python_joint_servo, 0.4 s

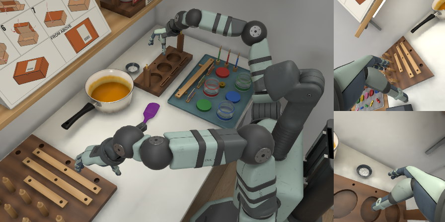R joints 157 41 17 77 49 -23 -23, 566 -456 130, 12 19 -97, 82 -57 -1, 80, tips 13 -7 104, 20 86 105, 5 85 105, -9 34 55. L joints 168 -15 -34 86 -49 -42 23, 512 230 251, 0 0 -100, -100 0 0, 81, tips 13 10 103, 18 -89 104, 3 -89 105, -11 -90 102. Torso joints 557. Base. Camera 249 591 971, 16 -64 -76, -96 -28 3
right.servo_j([2.741, 0.723, 0.301, 1.342, 0.859, -0.396, -0.398])
right.gripper.move(0.080)
right.move_thumb(0.013, -0.007, 0.104)
right.move_index(0.020, 0.086, 0.105)
right.move_middle(0.005, 0.085, 0.105)
right.move_ring(-0.009, 0.034, 0.055)
left.servo_j([2.938, -0.255, -0.599, 1.503, -0.860, -0.738, 0.400])
left.gripper.move(0.081)
left.move_thumb(0.013, 0.010, 0.103)
left.move_index(0.018, -0.089, 0.104)
left.move_middle(0.003, -0.089, 0.105)
left.move_ring(-0.011, -0.090, 0.102)
torso.move(0.557)
base.move(0.000, 0.000, 0.000)

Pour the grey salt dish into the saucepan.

right.servo_j([2.688, 0.780, 0.287, 1.252, 0.807, -0.407, -0.469])
right.move_thumb(0.013, -0.007, 0.105)
left.servo_j([2.939, -0.253, -0.600, 1.502, -0.861, -0.740, 0.400])
